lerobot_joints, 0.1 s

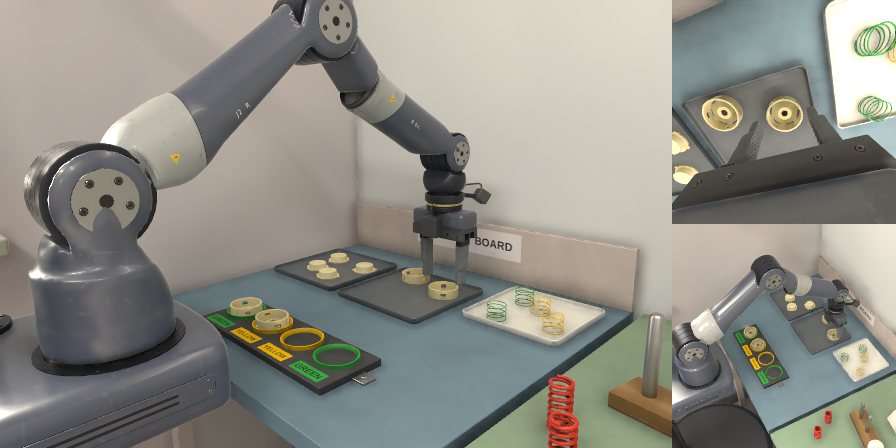R joints 2 63 57 0 59 -2, 648 -21 47, 0 0 -100, 0 -100 0, 65. Torso joints 522. Base. Camera -101 -600 365, 63 74 -23, 76 -65 -4
{"j1.pos": 2.1, "j2.pos": 63.5, "j3.pos": 56.9, "j4.pos": 0.2, "j5.pos": 59.5, "j6.pos": -2.2, "grip.pos": 59, "t1.pos": 522.4, "forward.pos": 0.0, "left.pos": 0.0, "turn_left.pos": 0.0}

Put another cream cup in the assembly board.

{"j1.pos": 2.2, "j2.pos": 64.4, "j3.pos": 56.7, "j4.pos": 0.2, "j5.pos": 58.9, "j6.pos": -2.3, "grip.pos": 59, "t1.pos": 522.4, "forward.pos": 0.0, "left.pos": -0.1, "turn_left.pos": 0.0}
